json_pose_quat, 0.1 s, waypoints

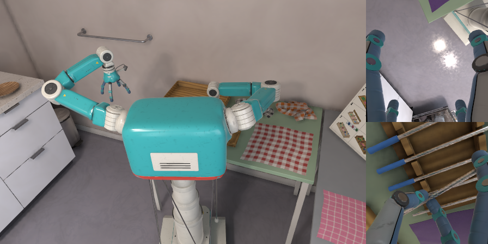R 376 -160 73, -1 -1 -100, -11 99 -1, 1, tips 0 -7 123, 75 0 121, 0 8 123, -76 0 121. L 310 357 329, 0 0 -100, 0 -100 0, 126, tips 0 73 123, 73 0 123, 0 -73 123, -73 0 123. Base. Camera -897 -175 1095, 77 12 -62, 9 -99 -9
{"right": {"position": [0.376, -0.160, 0.073], "rotation": [0.004, 0.055, -0.998, 0.004], "gripper": 0.001, "thumb": [0.000, -0.007, 0.123], "index": [0.075, 0.000, 0.121], "middle": [0.000, 0.008, 0.123], "ring": [-0.076, 0.000, 0.121]}, "left": {"position": [0.310, 0.357, 0.329], "rotation": [0.000, -1.000, 0.000, 0.000], "gripper": 0.126, "thumb": [0.000, 0.073, 0.123], "index": [0.073, 0.000, 0.123], "middle": [0.000, -0.073, 0.123], "ring": [-0.073, 0.000, 0.123]}, "base": [0.000, 0.000, 0.000]}

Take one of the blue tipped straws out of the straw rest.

{"right": {"position": [0.389, -0.126, 0.072], "rotation": [0.002, 0.149, -0.989, 0.002], "gripper": 0.000, "thumb": [0.000, 0.000, 0.119], "index": [0.076, 0.000, 0.121], "middle": [0.000, -0.001, 0.118]}, "left": {"rotation": [0.000, -1.000, 0.001, 0.000]}}
